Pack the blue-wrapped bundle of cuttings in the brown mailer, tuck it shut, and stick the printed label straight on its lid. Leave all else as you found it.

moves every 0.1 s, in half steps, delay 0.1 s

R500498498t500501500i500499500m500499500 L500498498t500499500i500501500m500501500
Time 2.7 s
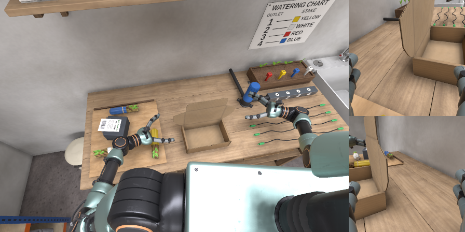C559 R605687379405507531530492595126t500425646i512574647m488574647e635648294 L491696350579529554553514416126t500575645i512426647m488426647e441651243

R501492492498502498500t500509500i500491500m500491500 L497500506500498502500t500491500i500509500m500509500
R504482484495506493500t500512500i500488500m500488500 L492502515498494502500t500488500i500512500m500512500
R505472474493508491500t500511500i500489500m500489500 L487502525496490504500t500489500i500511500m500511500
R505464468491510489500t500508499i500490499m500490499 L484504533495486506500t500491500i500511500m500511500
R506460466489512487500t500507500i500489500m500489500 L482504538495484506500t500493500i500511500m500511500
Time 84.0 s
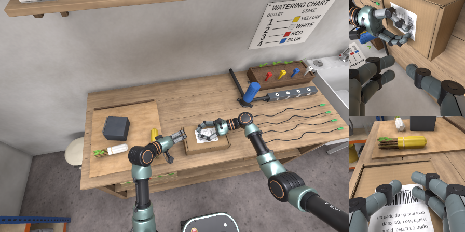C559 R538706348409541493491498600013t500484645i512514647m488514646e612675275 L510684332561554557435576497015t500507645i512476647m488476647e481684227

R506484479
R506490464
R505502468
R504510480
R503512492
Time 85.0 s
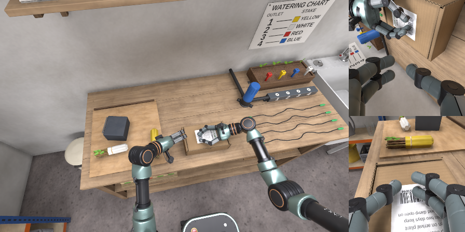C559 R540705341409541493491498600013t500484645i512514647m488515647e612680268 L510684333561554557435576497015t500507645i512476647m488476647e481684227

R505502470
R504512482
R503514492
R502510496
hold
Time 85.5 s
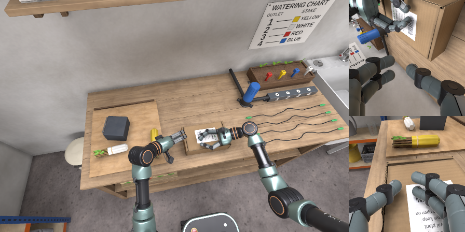C559 R540706336409541493491498600013t500484645i512514647m488515647e612683262 L510684332561554557435576497015t500507645i512476647m488476647e481684227

hold
R502494498t500491500i500509500m500510500 Lt500518501
R504480498t500483500i500518500m500521499 Lt500524501i500492500m500492500
R514458499t500476500i500525500m500528499 Lt500527501i500483500m500483500
R528444501500502500500t500479500i500522500 Lt500524500i500483500m500482500
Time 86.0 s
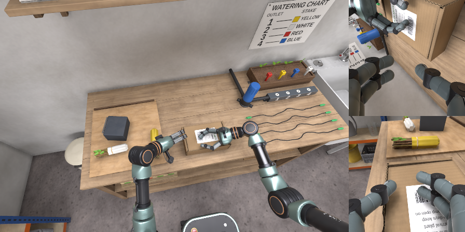C559 R541704336409541493491498600035t500473645i512525647m488526647e612683262 L510684333561554557435576497035t500524646i512472647m488473647e481684227

R552442502500506496500m500512500
R574448500499508492500
R593454500499510490500
R600462501499514488500
R603466499499516488500 Li500499500
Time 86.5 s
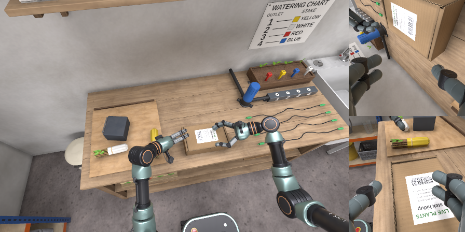C559 R559690337412547500499499600069t500457645i512542647m488543646e622686262 L510684332561554557435576497069t500544646i512458647m488457647e481684227

R601466499499516488500
R599468498499514488500
R591472498499514488500
R570478499499510490500
R544484499501506494500
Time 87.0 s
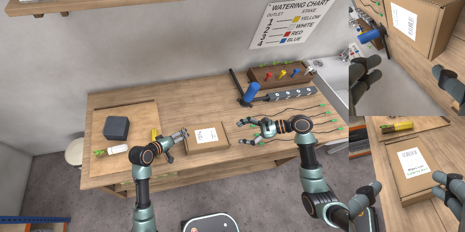C559 R585682337419558512513499599069t500456645i512542647m488543646e646685261 L510684332561554557435576497069t500544646i512457647m488457647e481684227

R520490498500504498500
R506496499
hold
hold
hold
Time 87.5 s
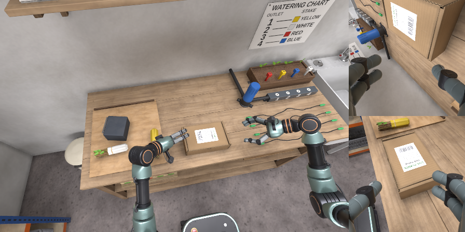C559 R590681337420559513516499599069t500456645i512542647m488543646e653684261 L510684333561555557435576497069t500544646i512457647m488457647e481684227

hold
hold
hold
hold
hold
